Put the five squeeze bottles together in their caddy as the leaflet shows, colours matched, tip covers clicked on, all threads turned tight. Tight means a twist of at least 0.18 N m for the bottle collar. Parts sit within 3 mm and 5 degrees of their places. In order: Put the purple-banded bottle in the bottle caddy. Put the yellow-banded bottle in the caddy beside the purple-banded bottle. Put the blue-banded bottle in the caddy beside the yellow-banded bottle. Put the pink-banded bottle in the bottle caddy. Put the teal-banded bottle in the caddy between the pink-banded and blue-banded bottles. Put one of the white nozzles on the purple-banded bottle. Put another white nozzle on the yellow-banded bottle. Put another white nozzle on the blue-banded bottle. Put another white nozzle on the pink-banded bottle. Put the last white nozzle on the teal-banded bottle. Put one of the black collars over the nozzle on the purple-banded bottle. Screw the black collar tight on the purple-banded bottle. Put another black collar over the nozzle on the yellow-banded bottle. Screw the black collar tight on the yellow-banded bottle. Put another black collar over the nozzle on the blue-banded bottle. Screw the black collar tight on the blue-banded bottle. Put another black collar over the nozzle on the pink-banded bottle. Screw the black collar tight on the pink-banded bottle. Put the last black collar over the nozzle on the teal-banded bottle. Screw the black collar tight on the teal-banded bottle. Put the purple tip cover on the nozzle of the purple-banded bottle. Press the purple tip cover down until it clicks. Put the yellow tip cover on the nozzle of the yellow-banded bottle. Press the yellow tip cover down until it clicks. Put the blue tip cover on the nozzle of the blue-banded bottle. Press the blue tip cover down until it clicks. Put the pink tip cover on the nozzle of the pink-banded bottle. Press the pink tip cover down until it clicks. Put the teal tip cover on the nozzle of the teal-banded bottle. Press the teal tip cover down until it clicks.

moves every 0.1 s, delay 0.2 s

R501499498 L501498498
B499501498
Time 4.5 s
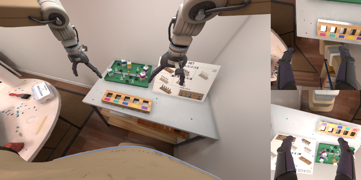C552 R535578324500600500401500510126t500426646i500574647e574496286 L431591349500600500599500490126t500575646i500426647e405507302

B498503494
B496505488
B494508482
B492511475
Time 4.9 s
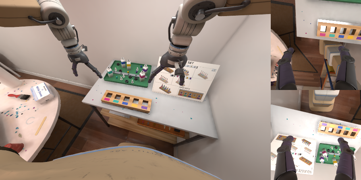C552 R535578324500600500401500510126t500426646i500574647e574496286 L430591348500600500599500490126t500575646i500426647e405507301

B490514469
B488517463
L500499498 B487520458
B485523453
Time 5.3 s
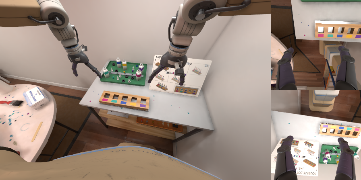C552 R535578324500600500401500510126t500426646i500574647e574495286 L430591348500600500599500490126t500575646i500426647e405507302

B484525448
B482527442
B481529438
B480531434
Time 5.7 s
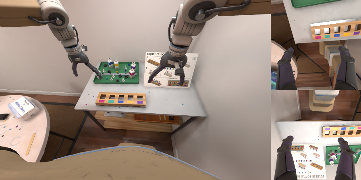C552 R535578324500600500401500511126t500426646i500574647e574495286 L430591348500600500599500490126t500575646i500426647e405507302

B479533430
B477535426
B476537422
B476538420
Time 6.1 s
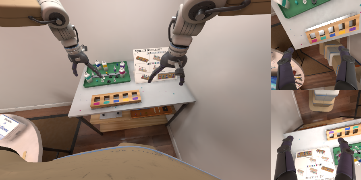C552 R535578324500600500401500511126t500426646i500574647e574496289 L430591349500600500599500490126t500575646i500426647e405507300

B476538419
B475540416
B475540416
B475540415
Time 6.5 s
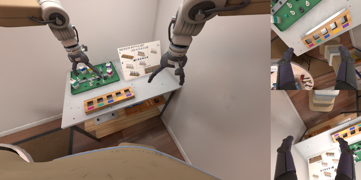C552 R535578324500600500401500511126t500426646i500574647e574496290 L430591349500600500599500490126t500575646i500426647e405507300

B474541413
B475541415
B474542413
B474541414
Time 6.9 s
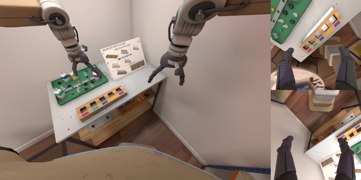C552 R535578324500600500401500511126t500426646i500574647e574496286 L430591349500600500599500490126t500575646i500426647e405507302

B475540416
B476539418
B477537422
B477536423
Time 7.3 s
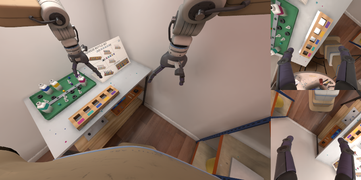C552 R535578324500600500401500510126t500426646i500574647e574496286 L431591349500600500599500490126t500575646i500426647e405507302

B478534427
B479532432
B479532433
B481529439
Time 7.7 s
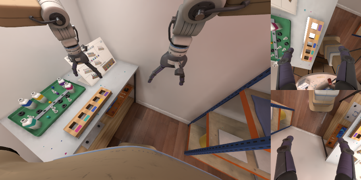C552 R535578324500600500401500511126t500426646i500574647e574496286 L431591349500600500599500490126t500575646i500426647e405507302

B483527444
B484524448
B485522453
B487519459
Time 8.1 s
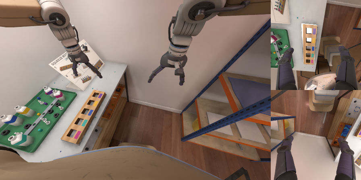C552 R535578324500600500401500511126t500426646i500574647e575496288 L431591349500600500599500490126t500575646i500426647e405507301

B489516465
B490514470
B492511477
B495508482
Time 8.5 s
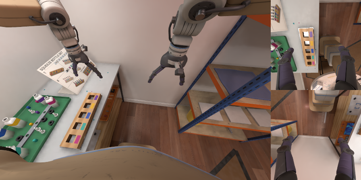C552 R535578324500600500401500511126t500426646i500574647e575496286 L431591349500600500599500490126t500575646i500426647e405507302

B497505488
hold
hold
hold
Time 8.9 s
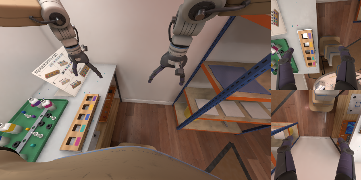C552 R535578324500600500401500511126t500426646i500574647e575496286 L431591349500600500599500490126t500575646i500426647e406507302

R501500498 L501499498
R500504498e500513505 L500504498e502509503
R501512498e501525508 L500512498e502519503
R501520498e502533508 L501519498e502526504
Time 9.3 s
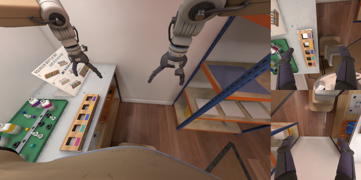C552 R535578324500600500401500511126t500426646i500574647e575497287 L431591349500600500599500490126t500575646i500426647e405508302

R501525499e501536509 L502524498e501530504
R501525498e501535508 L501525498e501530504
R502522498e500530505 L500522498e502527503
R502521498e499526503 L501521498e502526503
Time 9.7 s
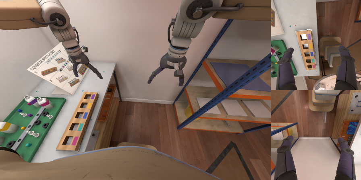C552 R535579324500600500401500510126t500426646i500574647e576502289 L431593348500600500599500490126t500575646i500426647e404510303

R501520498e498523502 L501519498e503525503
R501520498e498522502 L501519498e503525503
R501519498e498522501 L501518498e502525503
R501521498e498523501 L501520498e502527504
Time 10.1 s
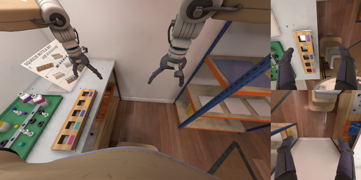C552 R535579323500600500401500511126t500426646i500574647e576502290 L430593348500600500599500490126t500575646i500426647e403510303

R501520498e498522501 L501519499e502527504
R501514499e497519500 L501514499e503523503
R501506499e497511499 L501506498e503513502
hold
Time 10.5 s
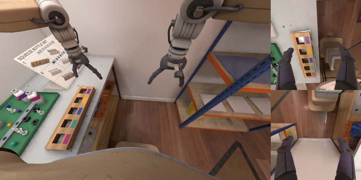C552 R535578323500600500401500511126t500426646i500574647e576502289 L430592348500600500599500490126t500575646i500426647e403513303

R501499497
hold
hold
L495499506507487501500t500498500i500502500e494497496
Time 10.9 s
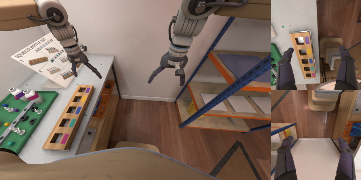C552 R535577323500600500401500511126t500426646i500574647e576502289 L430591348500600500599500490126t500575646i500426647e403513303

L488498514515473500500t500488500i500512500e486491490
L482497520521462498500t500488500i500512500e478492485
L479497524526455494500t500490500i500511500e475502486
L479497528529452489500t500493500i500511500e471514487
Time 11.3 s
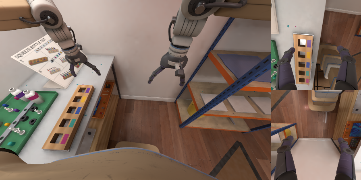C552 R535578323500600500401500511126t500426646i500574647e576502289 L427591352498599513599500516117t500567647i500433647e399511300

L478497529531452485500t500494500i500511500
L478496528531455480500t500495500i500511500
L479495526532457476500t500494500i500511500
L479494525532461473500t500493500i500511500
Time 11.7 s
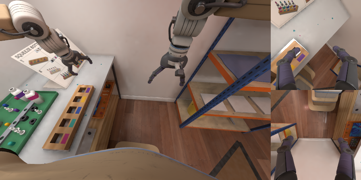C552 R535578323500600500401500510126t500426646i500574647e576502289 L417590366492586550563466569094t500557646i500447647e388514294

L478494525533463470500t500492500i500511500
L478493524533467467500t500492500i500510500
L480491522534471464500t500492500i500505500
L480488520535474462500t500492500i500504500e486527488
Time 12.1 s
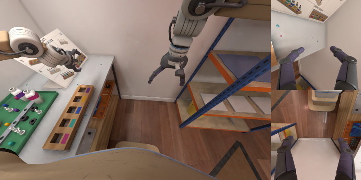C552 R535578323500600500401500511126t500426646i500574647e577502289 L407588378486561578498421561073t500549646i500459647e378525289

Re497501501 L480485516534477462500t500492500e495522494
L481480512534480461500t500499500i500506499e501519501
L483475507534483462500t500488498i500521495e506520508
L486467498533485464500t500494499i500507499e509516510
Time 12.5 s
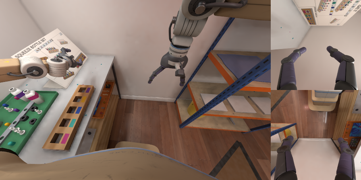C552 R535578323500600500401500511126t500426646i500574647e577502289 L398581388476524594431427501057t500539647i500465647e373538284

L488463490530487467500t500498500i500494501e509517510
L491470486521490475500
L495480486512493485500
L497483486508495489500
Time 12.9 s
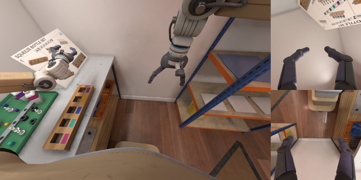C552 R535577323500600500401500511126t500426646i500574647e577502289 L392567385464502593410473465050t500535646i500468646e375543286

L498484487507495491500
L498484487507495490500e507504508
L500484488506495490500e507521504
L504487490505497491500e507540498
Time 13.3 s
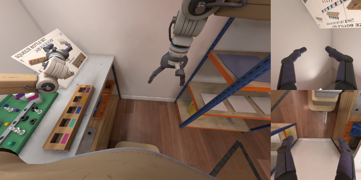C552 R535577323500600500401500511126t500426646i500574647e577502289 L390561380457499590410492457054t500536646i500465647e376543288

L502491490504497492500e507550492
L495492489503496494500e509549489
L493493489503496495500e512543490
L493493489503496494500e515539492
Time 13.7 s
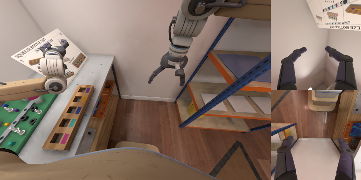C552 R535578323500600500401500510126t500426646i500574647e577502289 L390557376454500589411505454054t500536646i500465647e378556286

L496493490503497494500e519535495
L496494490503497494500e521532496
L496494490503497494500e523528497
L496494490503496493500e525524500
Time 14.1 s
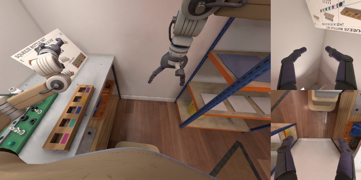C552 R535577323500600500401500511126t500426646i500574647e577502289 L387555372450502587415516450054t500536646i500465647e385576282

L497493490503496493500e527522503
L497493490502497494500e528520503
L494494487503496490500e537522505
L484494479507493478500e566524513
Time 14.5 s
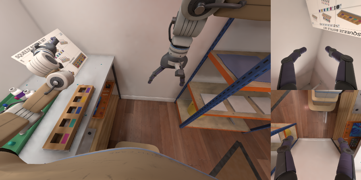C552 R535578323500600500401500511126t500426646i500574647e577502289 L385554369447505585418525448054t500536646i500465647e393583281

L474495472509489468500e597510529
L468501469510486462500e608478543
L465508470510485459500e595441552
L464514471510483458500e563413551
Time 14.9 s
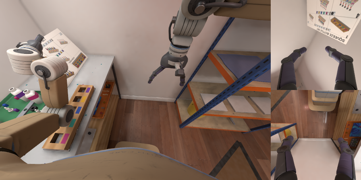C552 R535578323500600500401500511126t500426646i500574647e576502289 L374553358441519579445562444054t500536646i500465647e430588293

L461517472511479455500e527400544
L457520473511475453500e494401532
L454522473511471452500e472408520
L453522474510467454500e458420507
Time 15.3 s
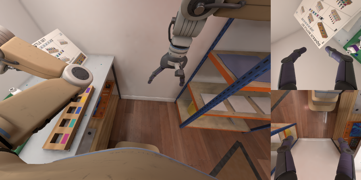C552 R535578323500600500401500511126t500426646i500574647e576502289 L356563346441546567512586451054t500536646i500465647e443549311

L451523474509463456500e449430496
L451522476508462460500e443453490
L454521478506462466500e442476487
L459518480504464472500
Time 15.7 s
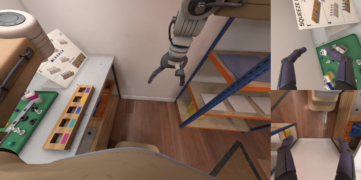C552 R535577323500600500401500511126t500426646i500574647e576502289 L337575336452573548578561486054t500536646i500465647e422520311

L467514483503470479500
L478508487502478487500
L490502493501489494500
hold
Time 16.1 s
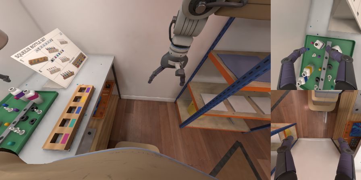C552 R535577323500600500401500511126t500426646i500574647e577502289 L324582330460585533591534522054t500536646i500465647e406517306

hold
L500498498
L499500498500497499500
L498505500501491495500
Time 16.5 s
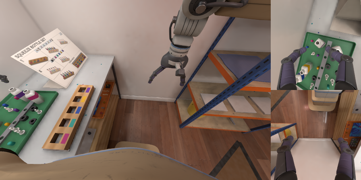C552 R536577323500600500401500511126t500426646i500574647e577502289 L322583329461587531591531528054t500536646i500465647e402517304

L496511503503483491500
L493517505504474487500
L492521506504468485500
L491521506503467486500
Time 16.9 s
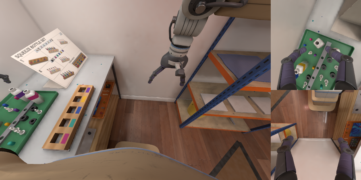C552 R535577323500600500401500511126t500426646i500574647e577502289 L320588330466590525585518550054t500536646i500465647e396518301

L492518506503470489500
L494514505503476492500
L497510503502482494500
L499505501501488496500
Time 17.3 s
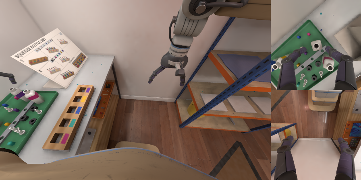C552 R536577323500600500401500511126t500426646i500574647e577502289 L317597333473595516560504580054t500536646i500465647e385521294

L500501499501493498500
L501499498
hold
L502499498500500500500
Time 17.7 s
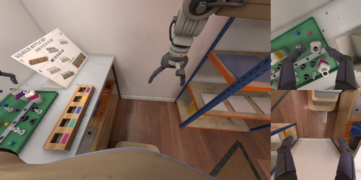C552 R536577323500600500401500511126t500426646i500574647e577502289 L316599334475596513546500589054t500536646i500465647e377526288

hold
hold
hold
hold
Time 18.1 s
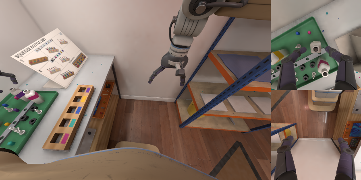C552 R536577323500600500401500511126t500426646i500574647e577502289 L315600334476596512546500589054t500536646i500465647e377527287

hold
L504507497
L505517497
L504522497500499500500
L503521497t500495500i500505500
L502517497
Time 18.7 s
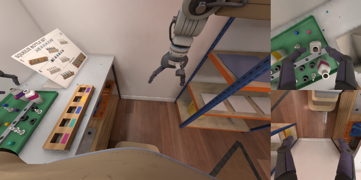C552 R536577323500600500401500511126t500426646i500574647e577502289 L316605334476596512546500589054t500536646i500465647e377530289

L502511497t500495500i500505500
L502504498t500495500i500505500
Lt500495500i500505500
Lt500495500i500505500
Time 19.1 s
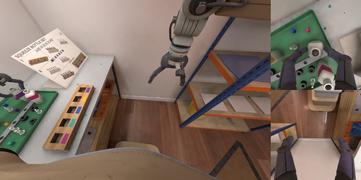C552 R536577323500600500401500511126t500426646i500574647e577502289 L316612334476596512545500589045t500531646i500469647e377534289

Lt500499500i500502500
Lt500493498i500511497
Lt500487496i500520494
L503491498500501501500t500483494i500525491
L505479498500502500500
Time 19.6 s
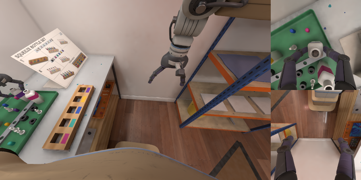C552 R536577323500600500401500511126t500426646i500574647e577502289 L316612334476596512545500589039t500527646i500472647e377534289

L511466498500506500500t500483494i500525491
L519454499499511499500
L526447500498515499500
L530445500498517499500e518464505
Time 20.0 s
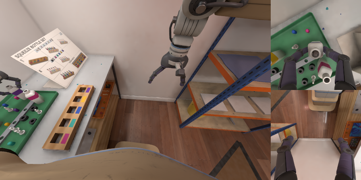C552 R536577323500600500401500511126t500426646i500574647e577502289 L318602334476596514551500586035t500525646i500474646e381524292

L536451501498518498500e523464505
L544465502498519498500e531468509
L552482504498519499500e543475516
L558501505498519499500e549489521
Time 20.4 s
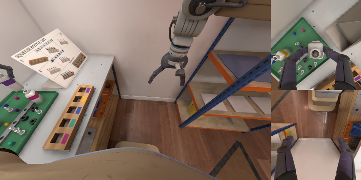C552 R536578323500600500401500511126t500426646i500574647e577502289 L329583336481597517568500573035t500525646i500474646e389512294

L560513505498518499500e549499521
L560517505499517499500e546499515
L560517506500518499500
L559517505500518499500
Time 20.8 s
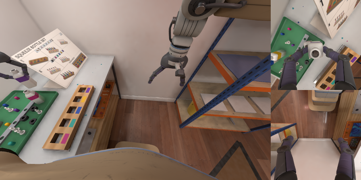C552 R535578323500600500401500511126t500426646i500574647e577502289 L352582338487597520586501552035t500525646i500474646e410505302

L559517505500517500500
L558516506500517500500
L558516506500517500500e539509501
L553515505501516499500e533503497
